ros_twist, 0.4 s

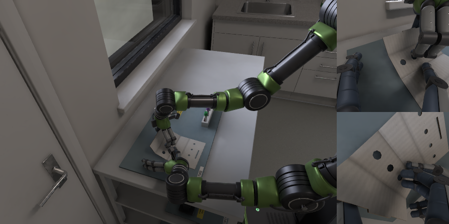R 675 -98 23, -14 28 -95, -57 76 31, 32, tips 0 -26 130, 12 23 131, -12 23 130. L 691 -22 30, 61 -69 -38, -77 -63 -11, 126, tips 0 75 145, 12 -74 147, -12 -74 147. Base. Camera 569 561 778, 10 -75 -65, -99 -9 -5

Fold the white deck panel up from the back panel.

right_twist: {linear: {x: -0.036, y: 0.013, z: 0.052}, angular: {x: 0.00, y: 0.00, z: 0.00}}
right_gripper: {position: 0.028}
right_thumb: {thumb_x: 0.000, thumb_y: 0.004, thumb_z: -0.002}
right_index: {index_x: 0.000, index_y: 0.000, index_z: 0.000}
right_middle: {middle_x: 0.000, middle_y: 0.000, middle_z: 0.000}
left_twist: {linear: {x: 0.000, y: 0.000, z: 0.000}, angular: {x: 0.00, y: 0.00, z: 0.00}}
left_gripper: {position: 0.126}
left_thumb: {thumb_x: 0.000, thumb_y: 0.002, thumb_z: 0.001}
left_index: {index_x: 0.000, index_y: 0.000, index_z: 0.000}
left_middle: {middle_x: 0.000, middle_y: 0.000, middle_z: 0.000}
cmd_vel: {linear: {x: 0.000, y: 0.000}, angular: {z: 0.000}}
